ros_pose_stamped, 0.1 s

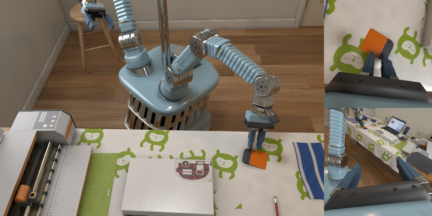R 286 -50 213, 17 93 -33, 91 -2 42, 94. L 192 766 33, 43 27 -86, 73 -67 15, 22. Camera 824 1091 976, -39 -55 -74, -76 65 -7
right_pose: {position: {x: 0.2857, y: -0.0498, z: 0.2129}, orientation: {x: -0.494, y: -0.650, z: -0.517, w: 0.259}}
right_gripper: {position: 0.0940}
left_pose: {position: {x: 0.1924, y: 0.7659, z: 0.0327}, orientation: {x: -0.877, y: -0.404, z: -0.259, w: 0.035}}
left_gripper: {position: 0.0216}

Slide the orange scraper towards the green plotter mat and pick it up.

right_pose: {position: {x: 0.2857, y: -0.0500, z: 0.2128}, orientation: {x: -0.494, y: -0.650, z: -0.517, w: 0.259}}
left_pose: {position: {x: 0.2091, y: 0.7953, z: 0.0379}, orientation: {x: -0.877, y: -0.404, z: -0.259, w: 0.035}}
